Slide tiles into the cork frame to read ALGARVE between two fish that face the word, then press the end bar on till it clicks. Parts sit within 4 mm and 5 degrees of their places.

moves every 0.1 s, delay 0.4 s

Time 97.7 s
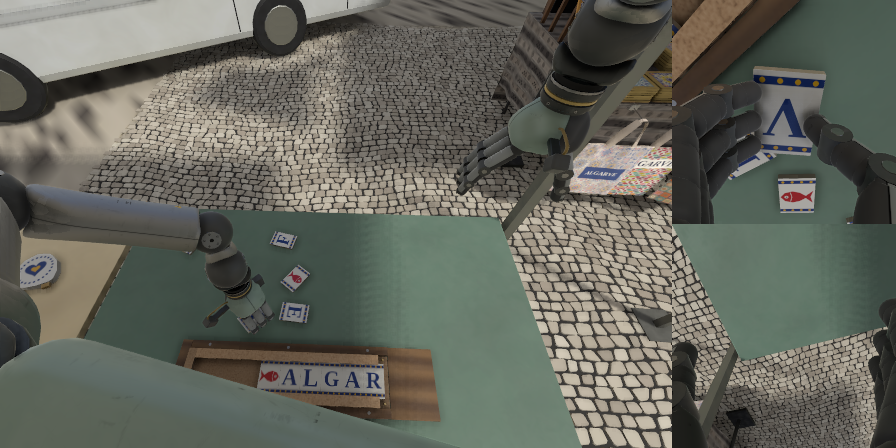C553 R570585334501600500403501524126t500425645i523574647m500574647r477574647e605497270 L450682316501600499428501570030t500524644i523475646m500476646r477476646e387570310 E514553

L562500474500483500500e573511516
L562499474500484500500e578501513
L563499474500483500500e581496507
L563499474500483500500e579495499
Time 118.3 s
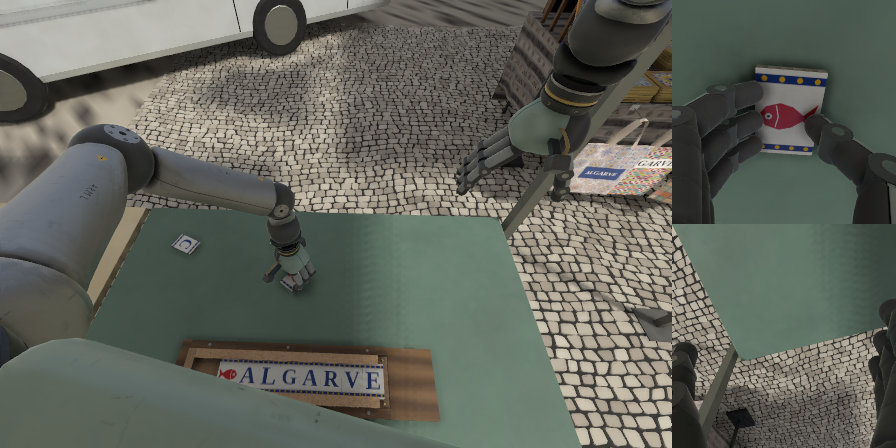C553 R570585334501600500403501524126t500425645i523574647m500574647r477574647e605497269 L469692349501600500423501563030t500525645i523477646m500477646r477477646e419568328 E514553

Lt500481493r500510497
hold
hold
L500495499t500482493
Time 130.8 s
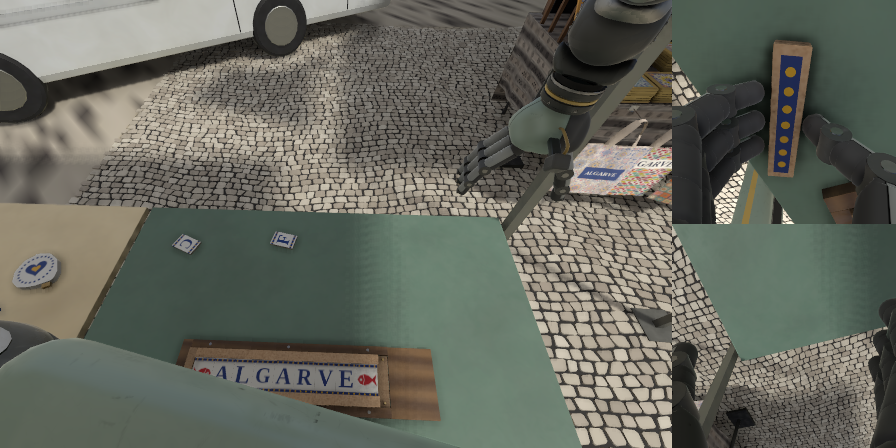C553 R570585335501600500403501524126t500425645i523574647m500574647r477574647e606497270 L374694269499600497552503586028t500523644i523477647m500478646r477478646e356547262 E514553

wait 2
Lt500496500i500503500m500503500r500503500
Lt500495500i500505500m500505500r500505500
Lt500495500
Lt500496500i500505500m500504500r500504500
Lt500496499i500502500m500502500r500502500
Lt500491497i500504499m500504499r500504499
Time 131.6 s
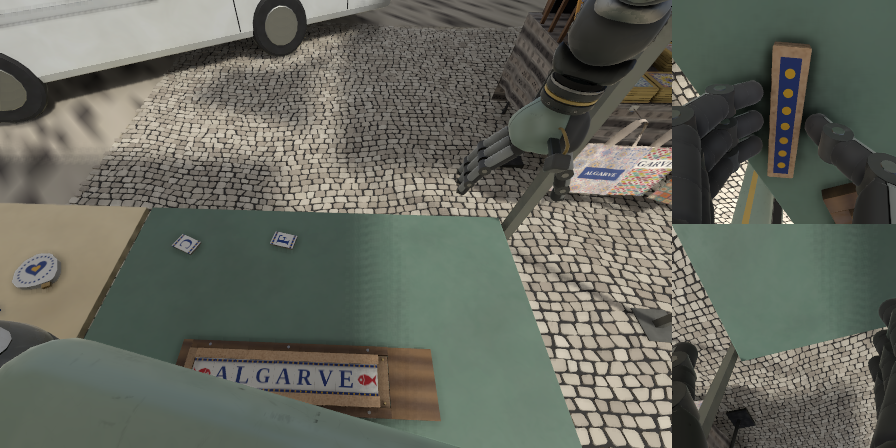C553 R570585335501600500403501524126t500425645i523574647m500574647r477574647e606497270 L374694269499600497552503586029t500524645i523477646m500477647r477477647e356547262 E514553

Lt500486495i500506498m500507498r500507498
hold
L501497499i500507498m500508498r500507498
L501492499t500490496m500507498
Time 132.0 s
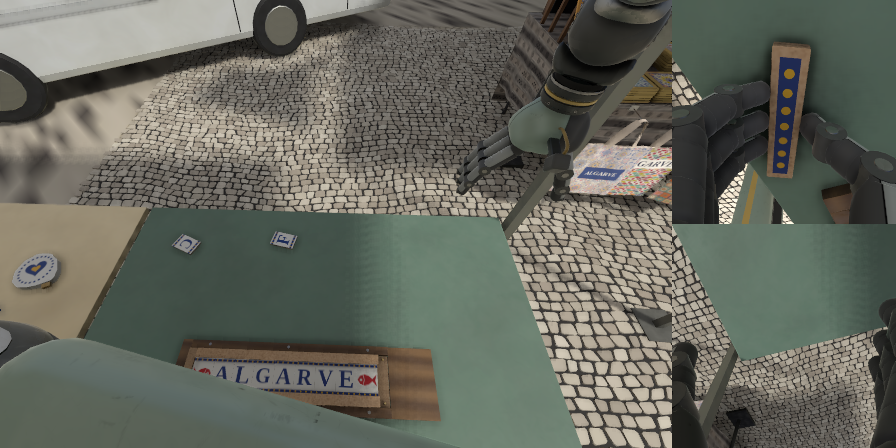C553 R570585335501600500403501524126t500425645i523574647m500574647r477574647e606497270 L374694269499600497552503586021t500520645i523482647m500482647r477482647e356547262 E514553

L501492499i500506498r500506498
L501495499t500491497m500506498
Lt500492497i500505498r500505498
hold
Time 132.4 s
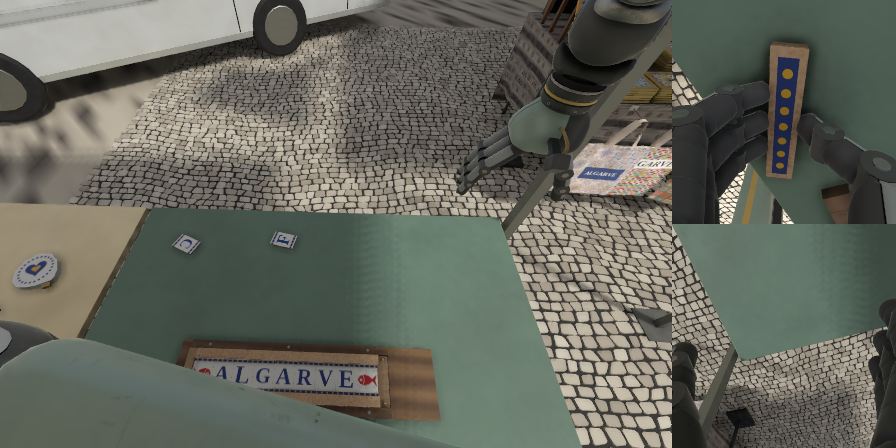C553 R570585335501600500403501524126t500425645i523574647m500574647r477574647e606497270 L374694269499600497552503586018t500518644i523482646m500482647r477482647e356547262 E514553

Lm500505498
L501497499t500491497i500504499
L501493499t500490497i500505499
L504486499m500506498
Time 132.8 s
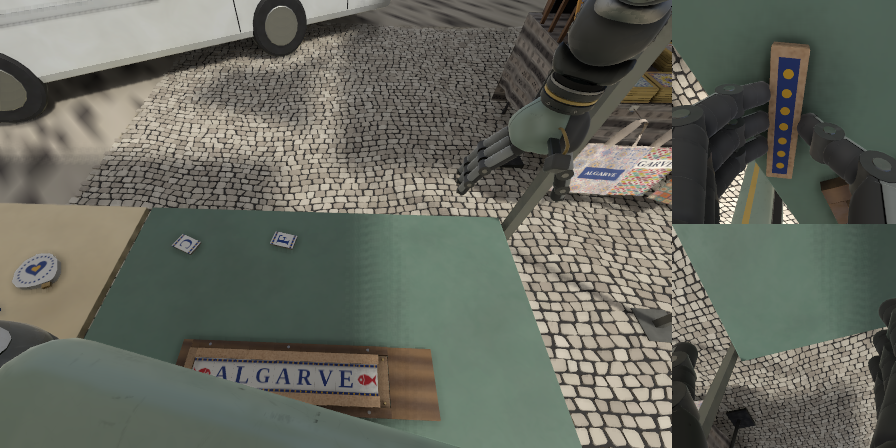C553 R570585335501600500403501524126t500425645i523574647m500574647r477574647e606497270 L374692269499600497552503586018t500518645i523482646m500482647r477482646e356545260 E514553

L509479500500501500500t500489496
L519479501500504500500t500490496
L531484501500507501500
L545491502500510500500t500491497
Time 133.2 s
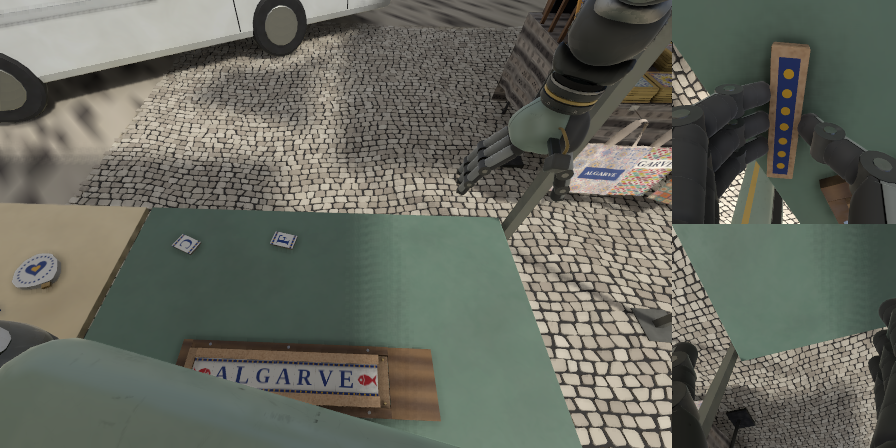C553 R570585335501600500403501524126t500425645i523574647m500574647r477574647e606497270 L374690269499600497552503586019t500519645i523482646m500482646r477483646e356544259 E514553

L557496504500512500500m500505498
L564499505500513500500r500505499
L565500504500514500500
L568500504500515500500
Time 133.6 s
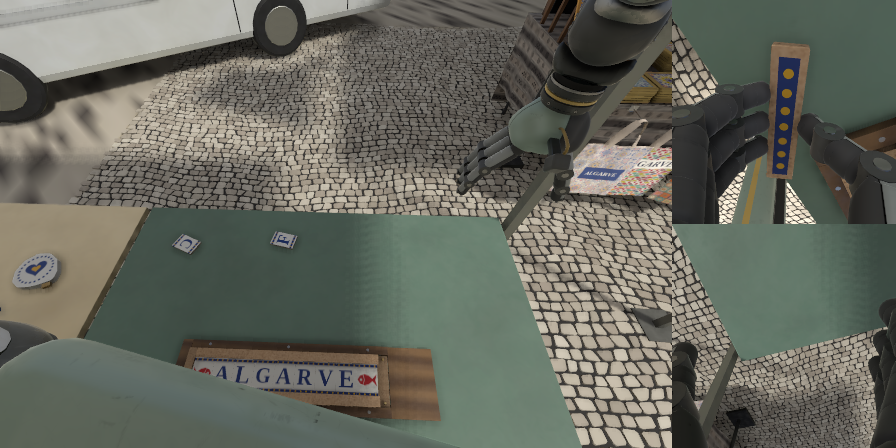C553 R570585335501600500403501524126t500425645i523574647m500574647r477574647e606497270 L382683270498600497556504583018t500518645i523482647m500482646r477482646e356540256 E514553

L568499504500514500500e525549554
L566499504500514500500e537551561
L565500505500514500500e553553565
L564500504500514500500e565552561
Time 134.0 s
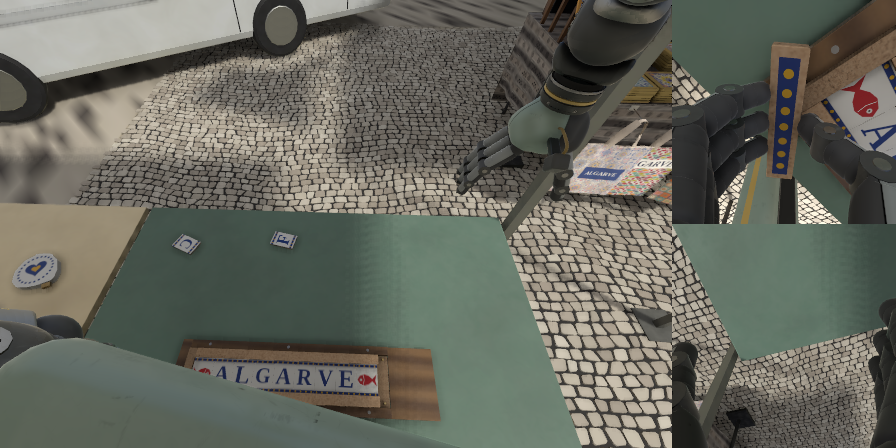C553 R570585335501600500403501524126t500425645i523574647m500574647r477574647e605497270 L409682272498600498571503570019t500519645i523482647m500482646r477482646e358552268 E514553

L563500504500514500500e574546554
L565500504500514500500e584539548
L567500504500514501500e593526545
L569500504500514501500e601504545
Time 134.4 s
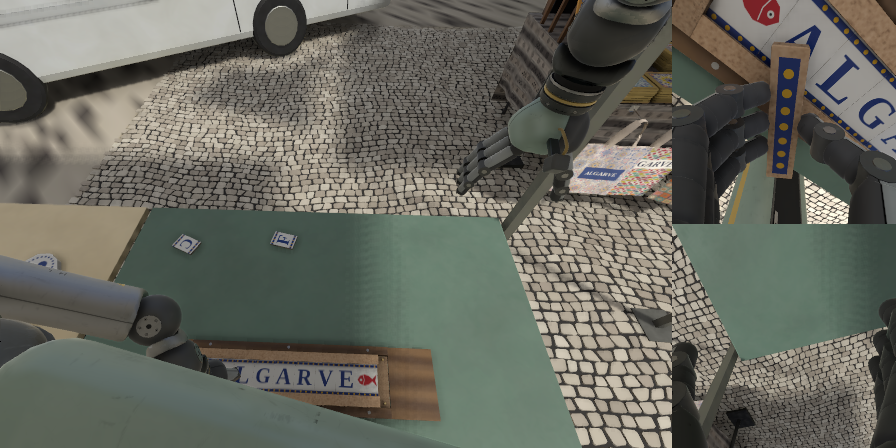C553 R570585335501600500403501524126t500425645i523574647m500574647r477574647e606497270 L438682274498600498585503553019t500519645i523482647m500482646r477482647e373574293 E514553

L568500504500514500500e603484539
L566500504500514500500e597474526
L566499504500514500500e583480510
L567499504500514500500e567490498
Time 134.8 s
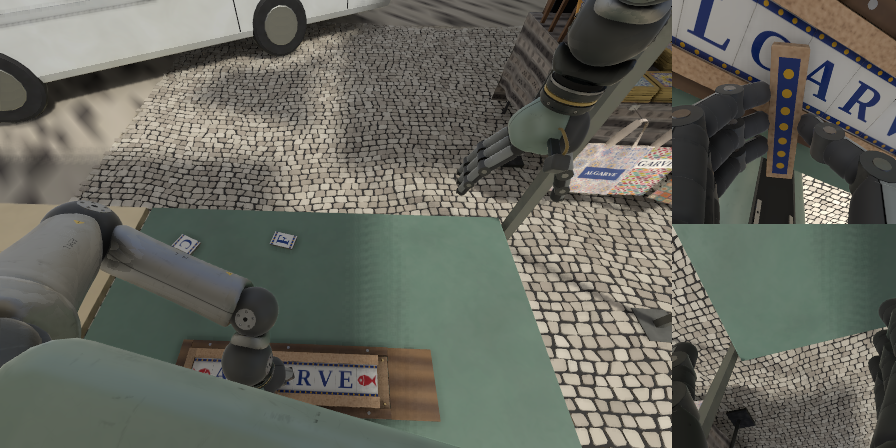C553 R570585334501600500403501524126t500425645i523574647m500574647r477574647e605497270 L466682276497600499594503534019t500519645i523482647m500482646r477482647e408590314 E514553

L565500503499513500500
L560500503500510500500
L549501503500507499500
L538504502500505499500
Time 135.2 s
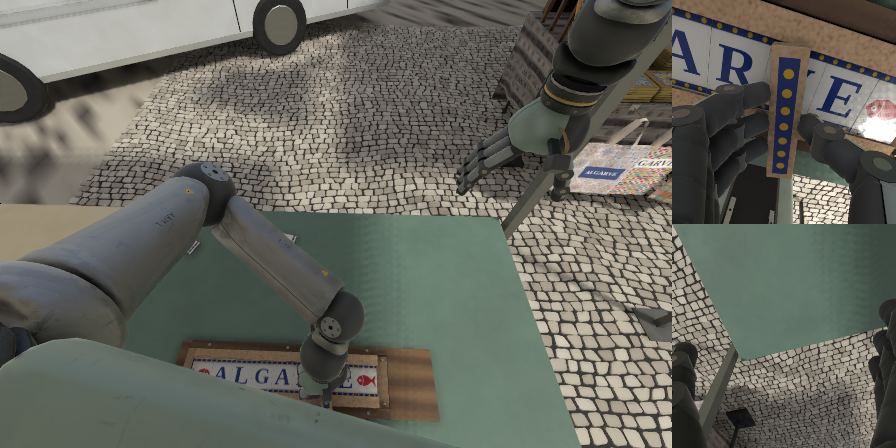C553 R569585334501600500403501524126t500425645i523574647m500574647r477574647e604496269 L496682278496600500599503513019t500519645i523482647m500482646r477482647e449582326 E514553

L524510502
L512513501
L504511500
L500508499
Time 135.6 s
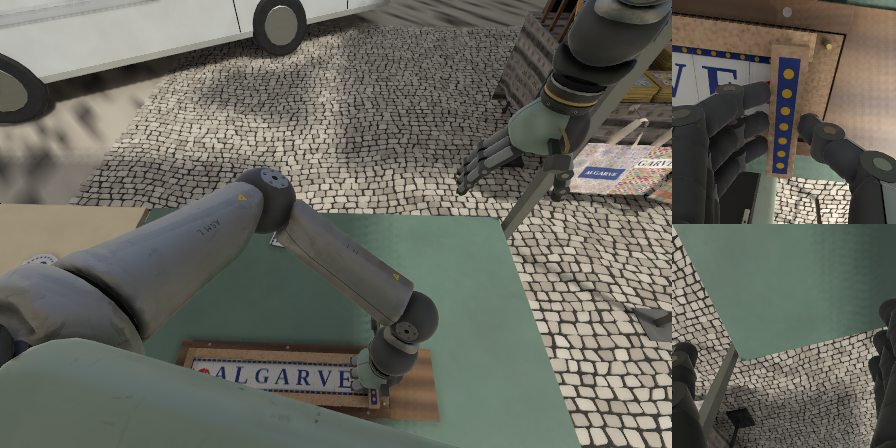C553 R569585334501600500403501524126t500425645i523574647m500574647r477574647e604496270 L522682280496600500600504498019t500519645i523482647m500482646r477482647e471582321 E514553

hold
hold
hold
hold
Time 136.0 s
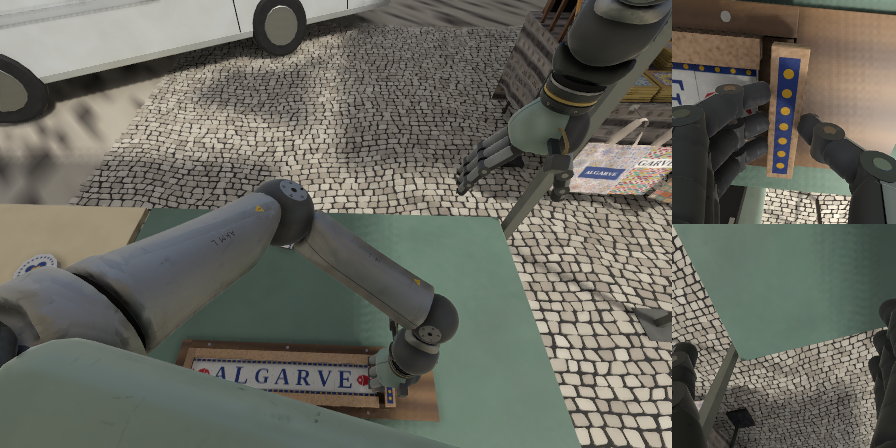C553 R569585334501600500403501524126t500425645i523574647m500574647r477574647e604496270 L529687281496600500600504496019t500519645i523482647m500482646r477482647e477584317 E514553

hold
L498499499
hold
hold
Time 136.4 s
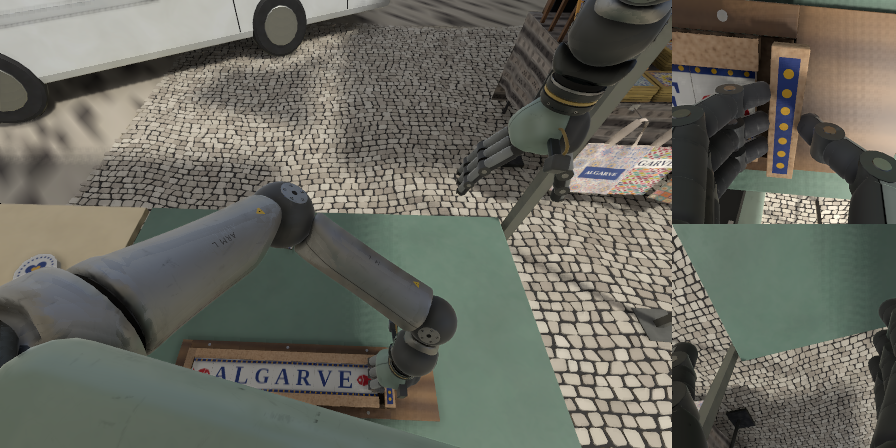C553 R569585334501600500403501524126t500425645i523574647m500574647r477574647e605496270 L530688281496600500600504496019t500519645i523482647m500482646r477482647e477584317 E514553

hold
L497500500
L495501500
L494501500
L495502499
L496502499
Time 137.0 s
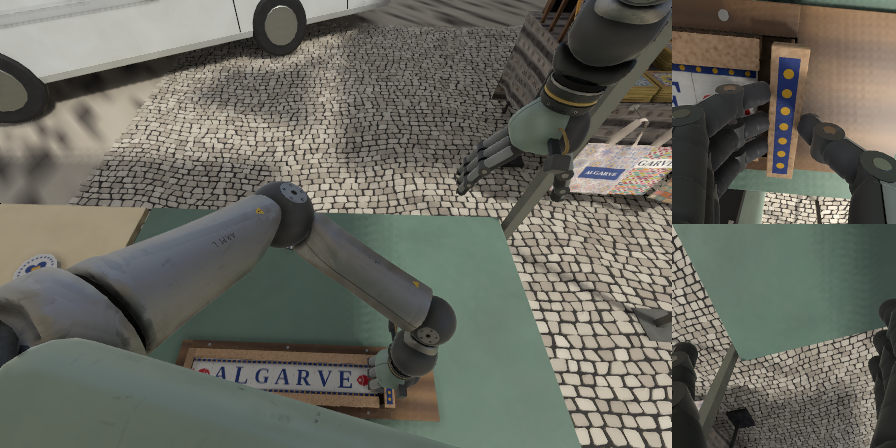C553 R569585334501600500403501524126t500425645i523574647m500574647r477574647e605496270 L529688281496600500600504496019t500519645i523482647m500482646r477482647e477584317 E514553

L497501500
L498501500
L498502499
hold
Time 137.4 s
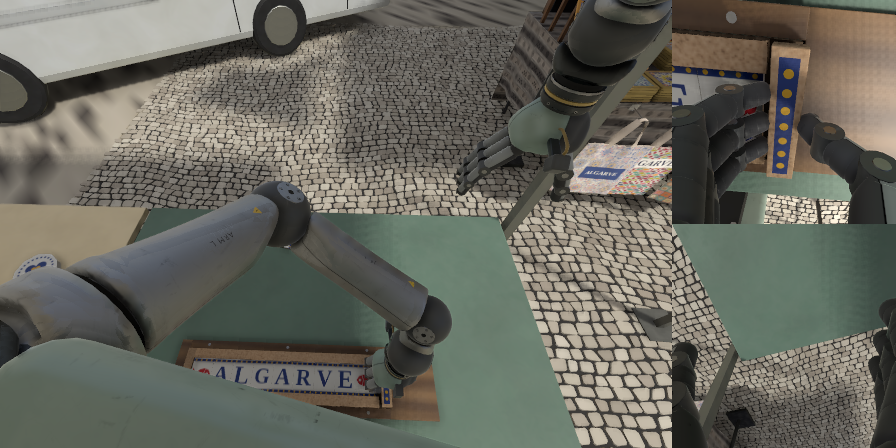C553 R569585334501600500403501524126t500425645i523574647m500574647r477574647e605496270 L528689281497600500600503496019t500519645i523482647m500482646r477482647e475585317 E514553

L499501499
L499501500
L499502499
hold
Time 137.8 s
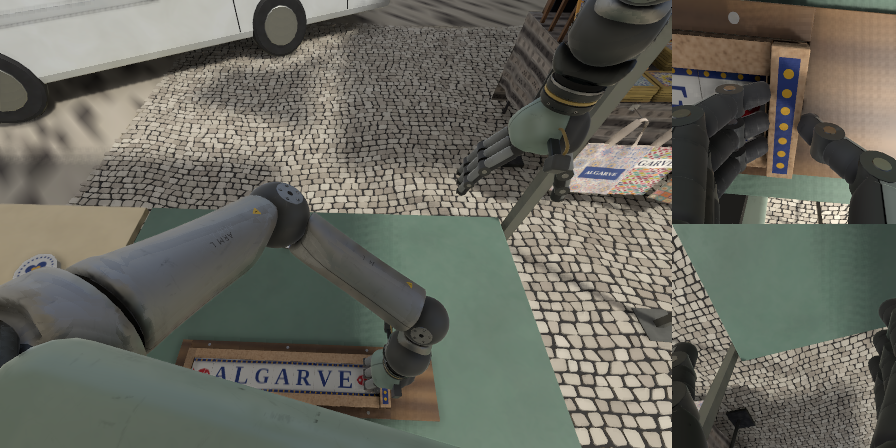C553 R569585334501600500403501524126t500425645i523574647m500574647r477574647e605496270 L527690281496600500600504496019t500519645i523482647m500482646r477482647e475585317 E514553

Lt500492497i500505498m500504499
hold
hold
Lt500496499i500503499m500502500r500503499
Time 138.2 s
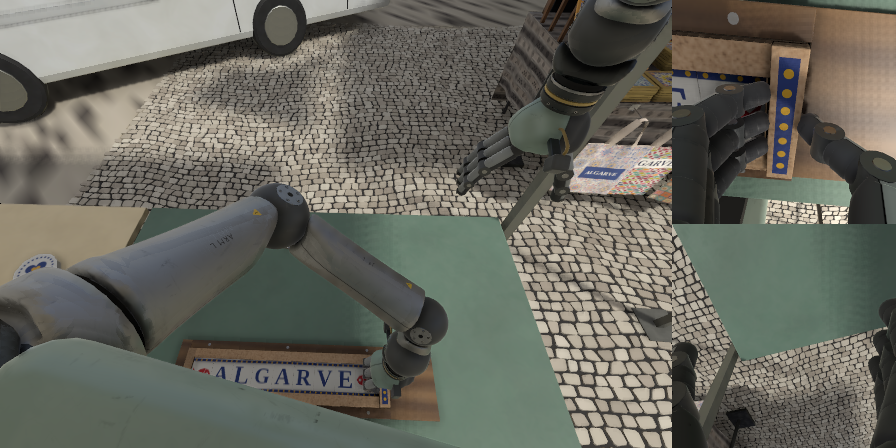C553 R569585334501600500403501524126t500425645i523574647m500574647r477574647e605496270 L527691281496600500600504496019t500519645i523482647m500482646r477482647e475586317 E514553

Lt500499500i500500501m500501500r500501500
Lt500501500i500499500m500499500r500499500
Lr500499500
Lt500501500i500499500m500499500r500499500
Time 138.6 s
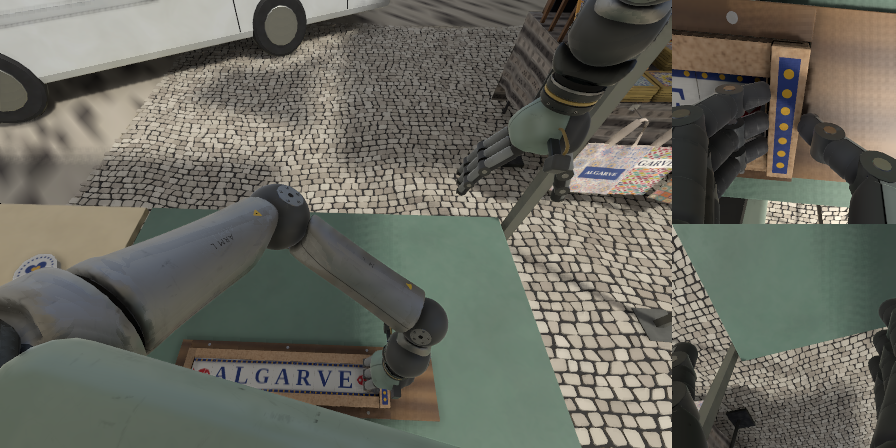C553 R569585334501600500403501524126t500425645i523574647m500574647r477574647e605497270 L527691281496600500600504496019t500519645i523482646m500482646r477482647e475586317 E514553

Li500498500m500498500r500498500
Lt500505500i500494500m500495500r500494500
Lt500509500i500490500m500492500r500491500
Lt500511500i500489500m500489500r500489500
Lt500512500i500489500m500488500r500489500
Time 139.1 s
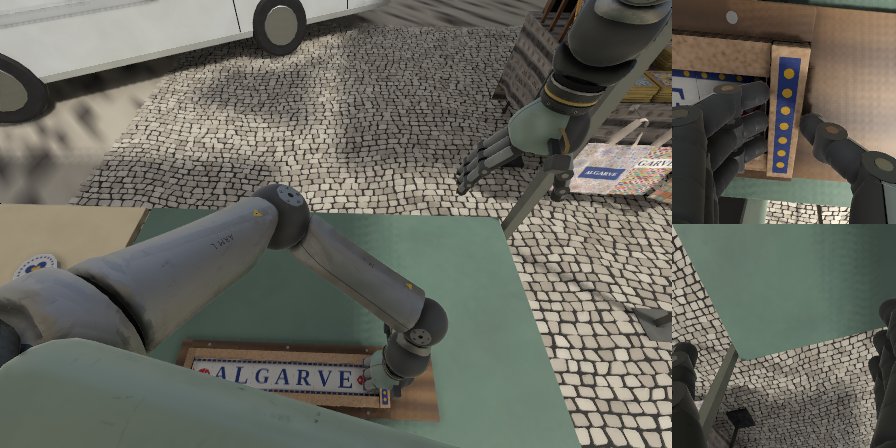C553 R569585334501600500403501524126t500425645i523574647m500574647r477574647e605497270 L527691281496600500600504496022t500521645i523481647m500481647r477481647e475586317 E514553

Lt500512500i500489500m500488500r500489500
L499500500t500512500i500489500m500488500r500489500
Lt500513500i500489500m500488500r500489500
Li500491500r500491500
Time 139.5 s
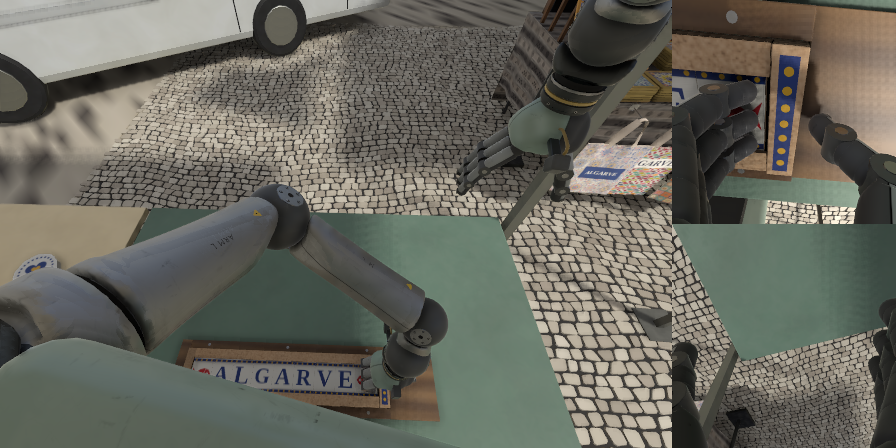C553 R569585334501600500403501524126t500425645i523574647m500574647r477574647e605497270 L527691281496600500600504496040t500529645i523471647m500471647r477471647e475586317 E514553

hold
hold
Li500499500
hold
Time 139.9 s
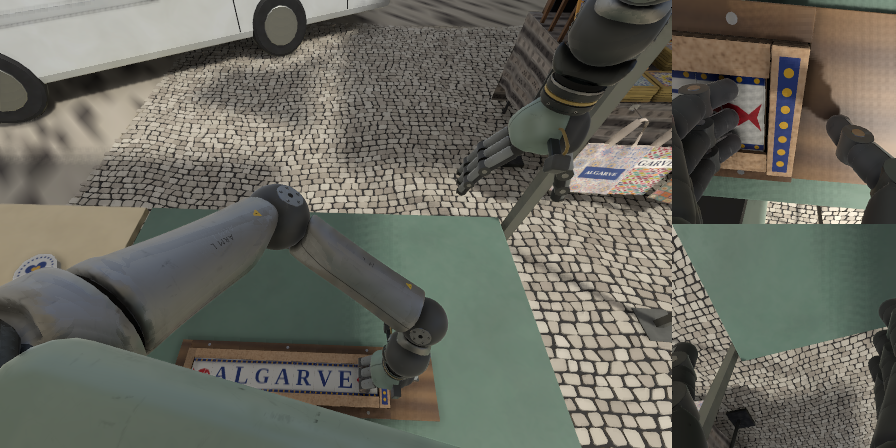C553 R569585334501600500403501524126t500425645i523574647m500574647r477574647e605496270 L527691281496600500600504496068t500543645i523458647m500457647r477458647e475586317 E514553

hold
L499498499
hold
L499498499
L498496500
L499494500
L499492500500498500500
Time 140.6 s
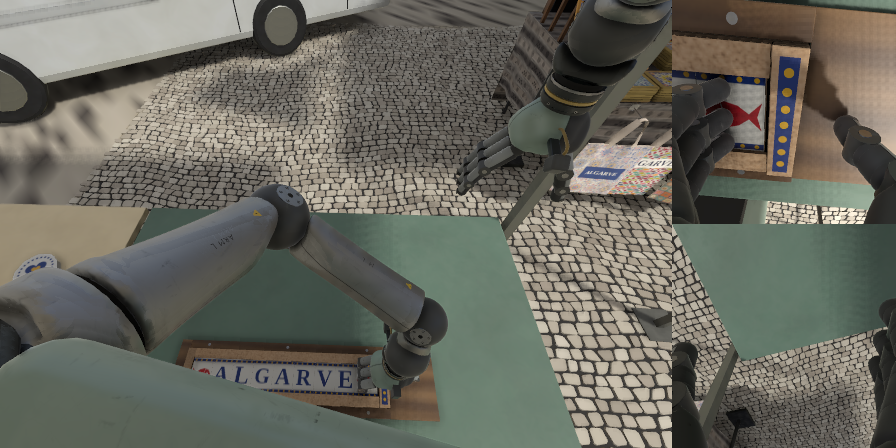C553 R569585334501600500403501524126t500425645i523574647m500574647r477574647e605496270 L527691281496600500600504496075t500547645i523454647m500454647r477454647e475586317 E514553

L499489499500495500500
L499489499500488499500
L499493499500479499500
L498497499500470500500e497499502
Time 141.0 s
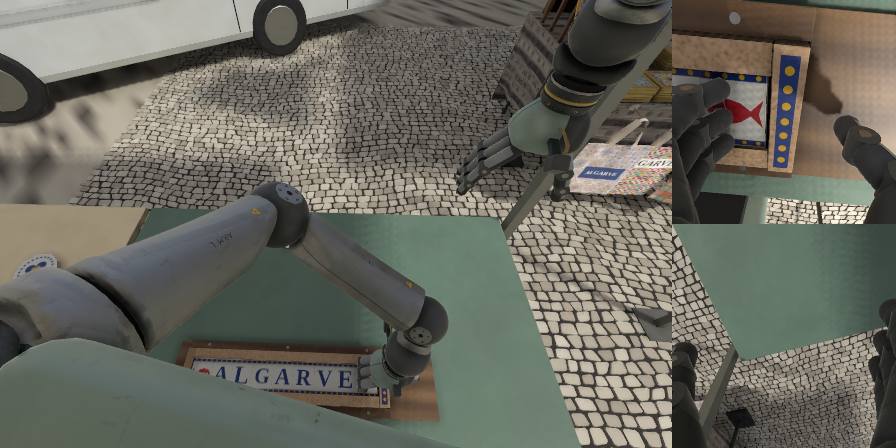C553 R569585334501600500403501524126t500425645i523574647m500574647r477574647e605496270 L527689281497600500600503496075t500547645i523454647m500454647r477454647e475585318 E514553

L498499499501463500500e498498502
L499499499501457499500
L499499498501454499500e495502501
L498499498501454500500
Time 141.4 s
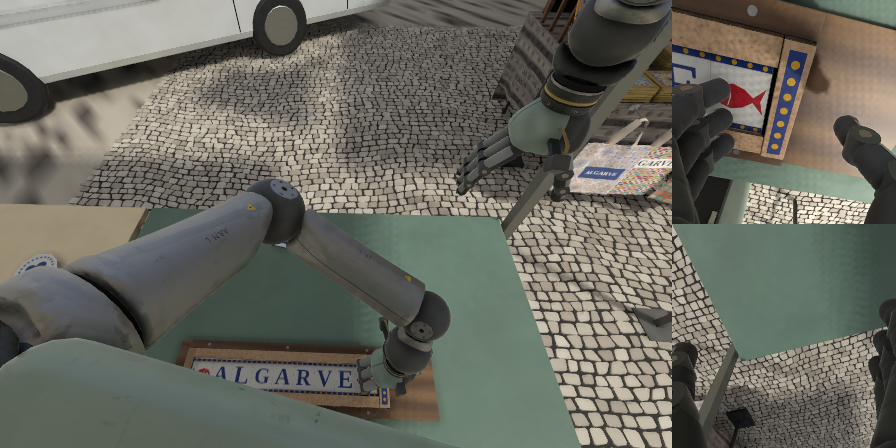C553 R569585334501600500403500524126t500425645i523574647m500574647r477574647e605496270 L527686281497600499599503515075t500547645i523454647m500454647r477454647e473585319 E514553

L498499499501456500500e498502500
L498500499501460500500e500498501
L499500499501466500500
L499500499501475500500
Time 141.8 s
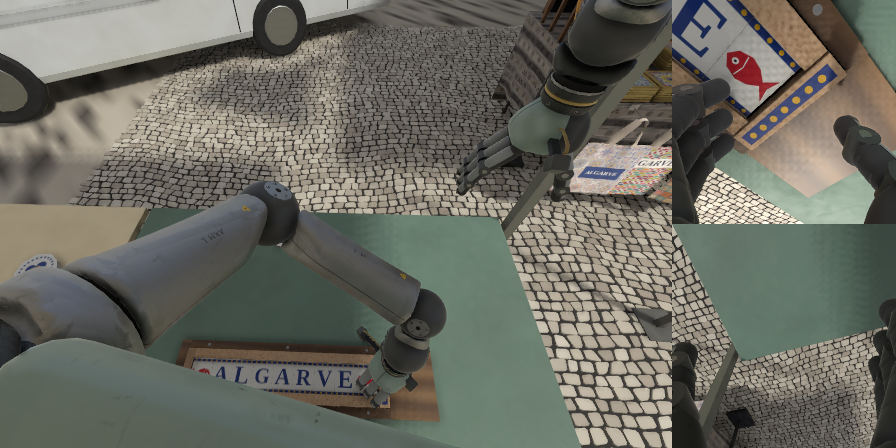C553 R569585334501600500403501524126t500425645i523574647m500574647r477574647e605497270 L527685280499600499572501570075t500547645i523454647m500454647r477454647e471585319 E514553

L499499499501484500500e499501500
L499499499500492500500e502495502
L499499499
hold
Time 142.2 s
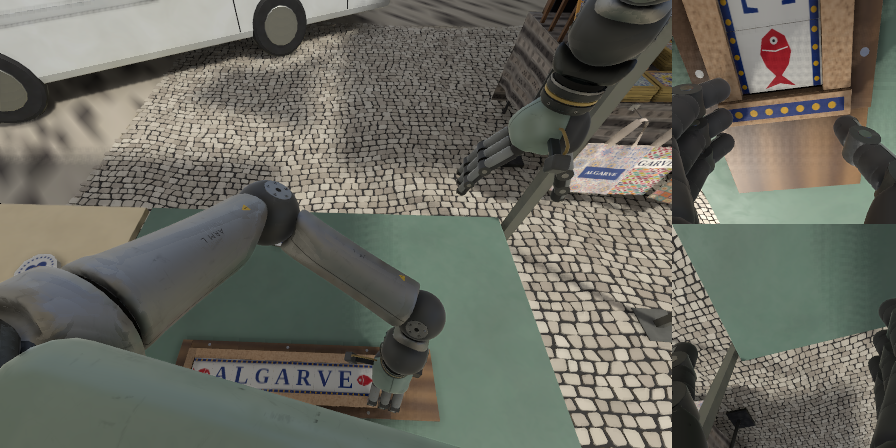C553 R569585334501600500403501524126t500425645i523574647m500574647r477574647e605497270 L527685280500600500520500598075t500547645i523454647m500454647r477454647e471586319 E514553

hold
L499504499
L500507499
L500508499
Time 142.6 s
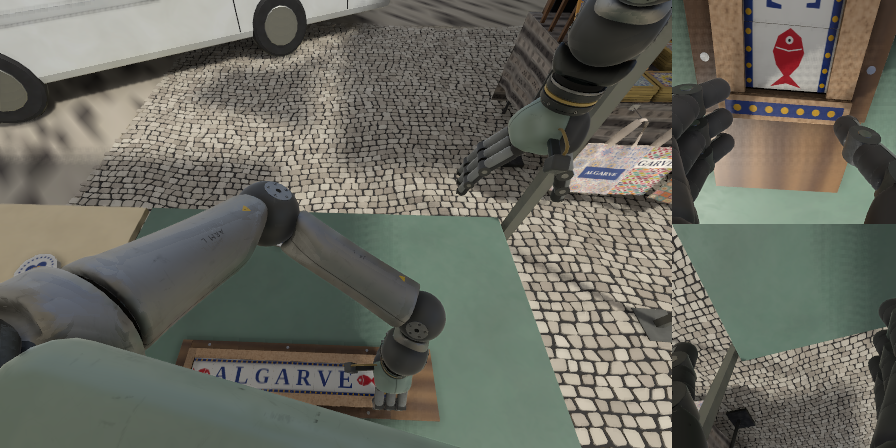C553 R569585334501600500403501524126t500425645i523574647m500574647r477574647e605497270 L527685280500600500504500600075t500547645i523454647m500454647r477454647e471586319 E514553

L499507499
L499506499
L499505499t500501500
L499507499
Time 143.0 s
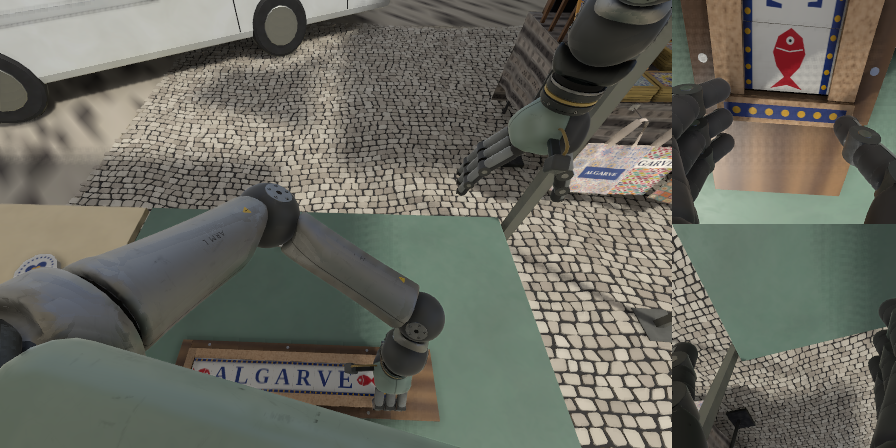C553 R569585334501600500403501524126t500425645i523574647m500574647r477574647e605497270 L527687280499600500504500600075t500547645i523454647m500454647r477454647e471587318 E514553

L499509500
L499510500
L499511500m500499501
L499511500500500500500
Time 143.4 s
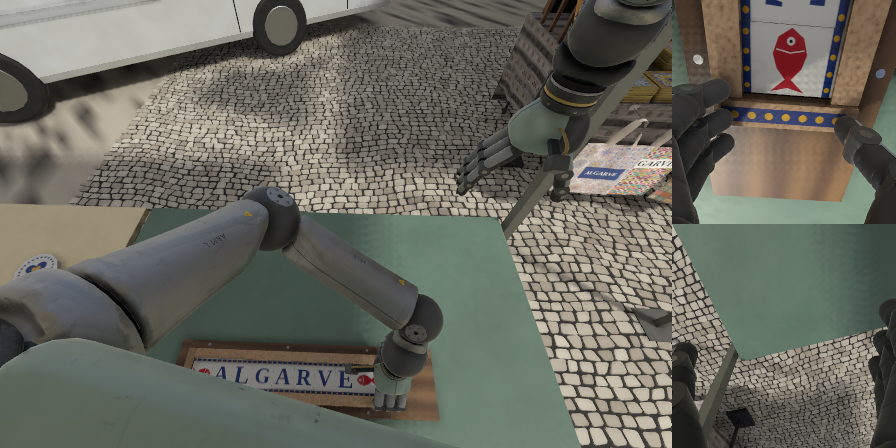C553 R570585334501600500403501524126t500425645i523574647m500574647r477574647e605497270 L527689280500600500504500600075t500547645i523454647m500455646r477454647e471588318 E514553

hold
Lm500498502
hold
L499510500t500502501i500499500m500497503r500498500
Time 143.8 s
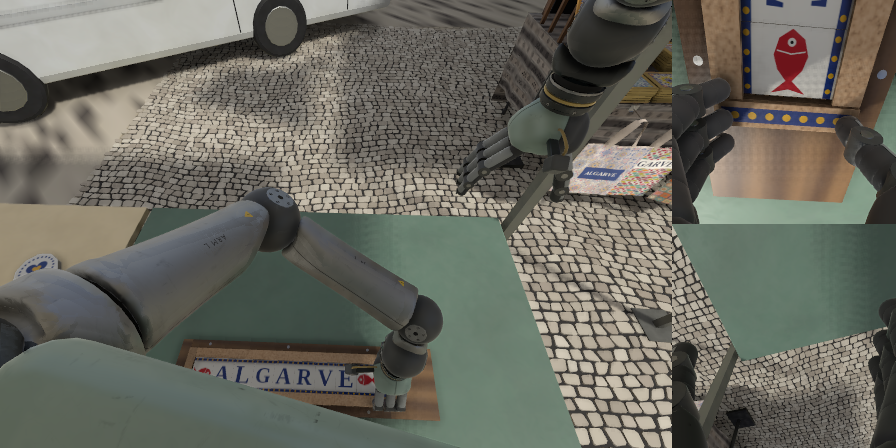C553 R570585335501600500403501524126t500425645i523574647m500574647r477574647e605497271 L528689281500600500504500600075t500548645i523454647m500455645r477454647e472588318 E514553

L499506500t500506501i500495500m500492503r500495500
L499500500t500511500i500492500m500487502r500492500
L499489500t500516500i500489500m500481501r500490500
L499475498t500513499i500489499m500478498r500489499e505480508
L499463499t500509500i500491500m500491499r500491500e511463513
L499458499i500494500m500499499r500494500e514455513
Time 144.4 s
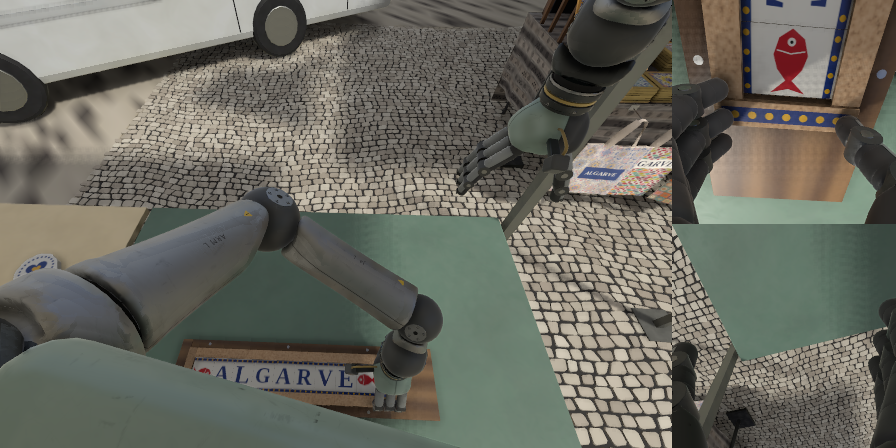C553 R570585335501600500403501524126t500425645i523574647m500574647r477574647e605497270 L528689281500600500504500600078t500550645i523451647m500454647r477451647e471588318 E514553

L499462499t500502500m500503500r500497500e510460510
L499468500e509463507
L499477500e505473505
L499486500
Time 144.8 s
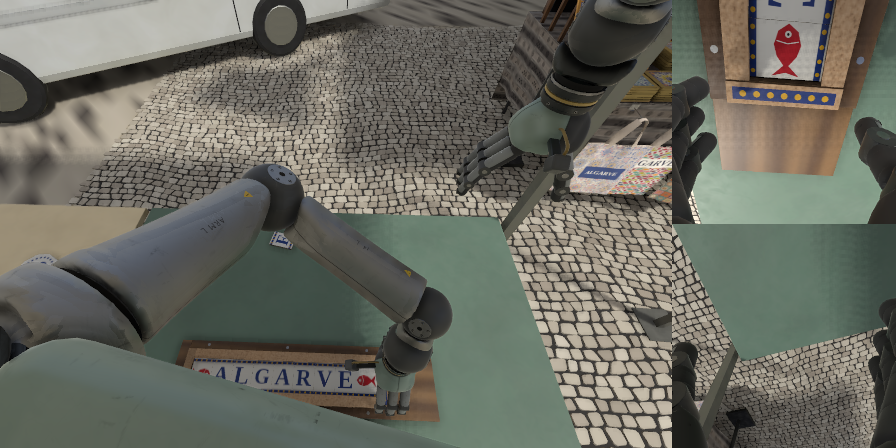C553 R569585334501600500403501524126t500425645i523574647m500574647r477574647e605496269 L527677280500600500504500600112t500564645i523439647m500434647r477439647e473579321 E514553

hold
L499498499
hold
hold
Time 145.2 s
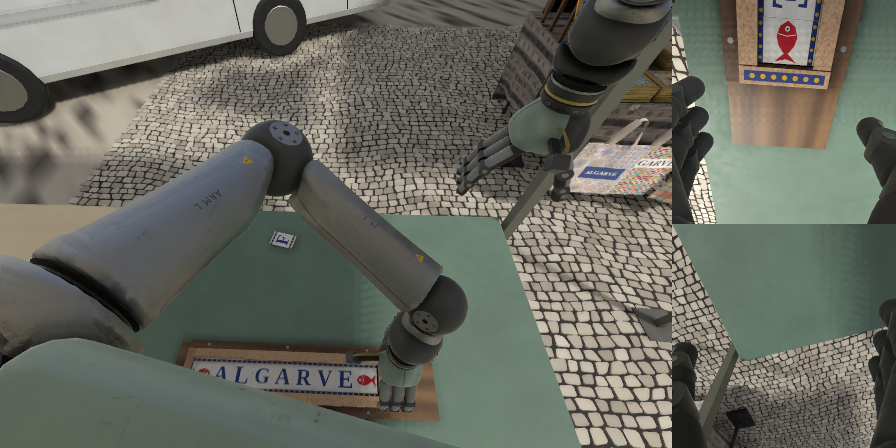C553 R569585334501600500403501524126t500425645i523574647m500574647r477574647e604496270 L527665280500600500504500600110t500565645i523437647m500437647r477437647e477564324 E514553

hold
hold
L498500499
hold
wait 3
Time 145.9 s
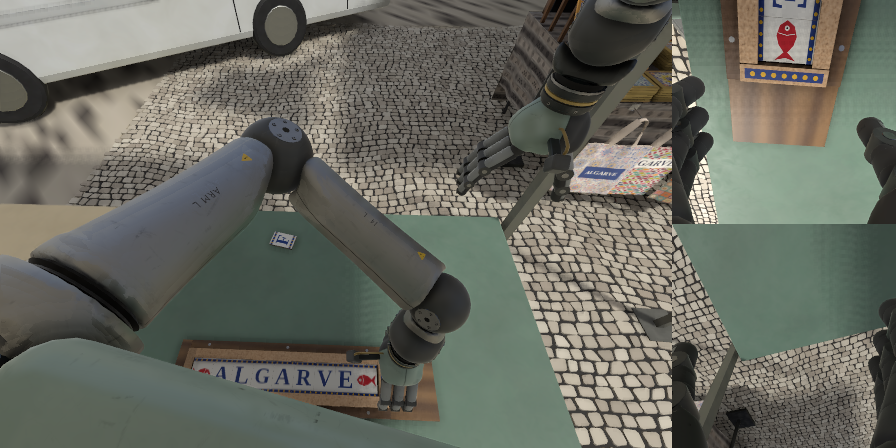C553 R569585334501600500403501524126t500425645i523574647m500574647r477574647e605496270 L527664280500600500505500600110t500565645i523437647m500437647r477437647e477563324 E514553

hold
hold
hold
hold
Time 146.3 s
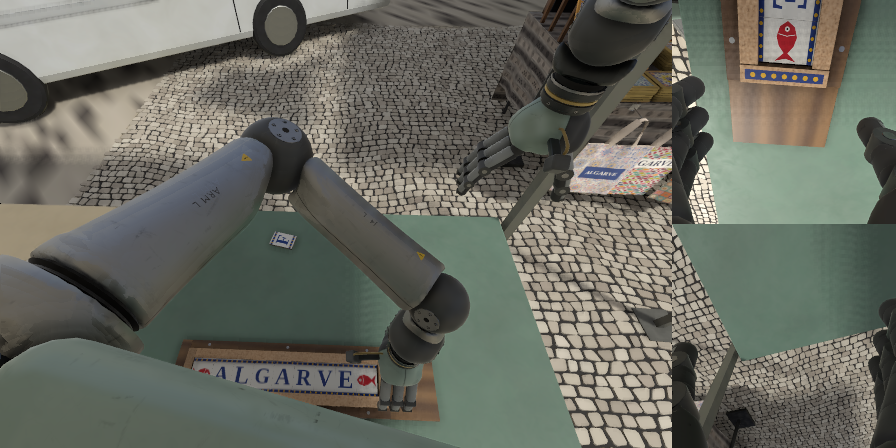C553 R569585334501600500403501524126t500425645i523574647m500574647r477574647e605496270 L527664280500600500504500600110t500565645i523437647m500437647r477437647e477563324 E514553

hold
hold
hold
hold
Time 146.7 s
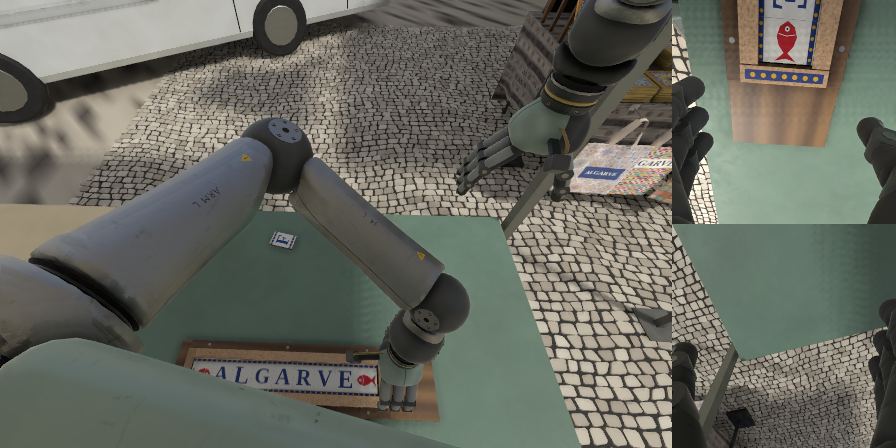C553 R569585334501600500403501524126t500425645i523574647m500574647r477574647e605496270 L527664280500600500504500600110t500565645i523437647m500437647r477437647e477563324 E514553

done
